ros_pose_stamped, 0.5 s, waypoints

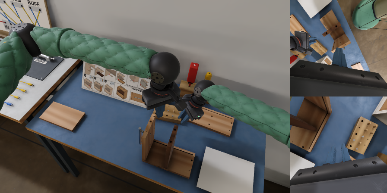R 763 -171 112, -12 28 -95, 73 68 11, 18. L 592 -103 342, 0 0 -100, -71 71 0, 0. Base. Camera 181 -215 931, 60 24 -76, 37 -93 0
right_pose: {position: {x: 0.7628, y: -0.1709, z: 0.1119}, orientation: {x: -0.386, y: -0.909, z: -0.107, w: 0.111}}
right_gripper: {position: 0.0179}
left_pose: {position: {x: 0.5922, y: -0.1034, z: 0.3423}, orientation: {x: -0.383, y: 0.924, z: 0.002, w: 0.002}}
left_gripper: {position: 0.0000}
base: {forward: 0.0000, left: 0.0000, turn_left: 0.000}

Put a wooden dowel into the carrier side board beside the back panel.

right_pose: {position: {x: 0.8295, y: -0.0319, z: 0.0874}, orientation: {x: -0.274, y: -0.962, z: -0.002, w: 0.005}}
left_pose: {position: {x: 0.5916, y: -0.1031, z: 0.3425}, orientation: {x: -0.383, y: 0.924, z: 0.001, w: 0.003}}
base: {forward: 0.0000, left: 0.0001, turn_left: 0.000}
